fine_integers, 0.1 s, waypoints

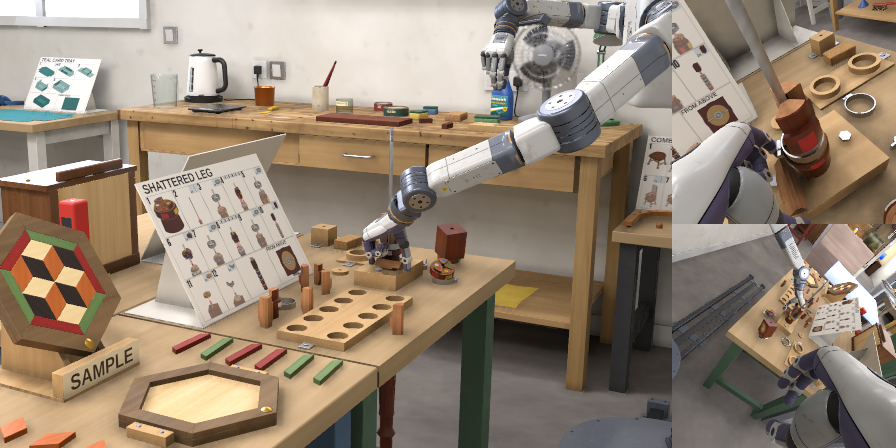R 400 -330 370, 0 0 -100, 31 95 0, 30, tips 14 26 125, 21 78 126, 4 63 126, -10 43 56, -22 42 51. L 643 287 36, -11 -23 -97, -89 45 0, 50, tips 15 -2 125, 15 -91 126, 6 -44 74, -10 -40 66, -21 -39 60. Base. Camera 483 2248 587, 14 -96 -23, -99 -14 0
39970,-32992,37020,4991,30984,-38,2985,1388,2563,12456,2064,7761,12576,435,6335,12568,-988,4297,5563,-2210,4206,5068,64333,28672,3586,15325,-24774,2018,5011,1523,-234,12489,1502,-9125,12563,625,-4365,7420,-974,-4001,6641,-2148,-3911,5988,0,0,0

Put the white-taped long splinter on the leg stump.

39992,-33007,36997,4991,30984,-37,3096,1401,2518,12486,2061,7757,12578,437,6330,12571,-1004,4321,5625,-2136,4111,5209,64327,28699,3670,15253,-24883,1942,4645,1525,-435,12489,1502,-8724,12563,627,-4367,7432,-974,-4001,6650,-2130,-3913,5997,-3,1,-1
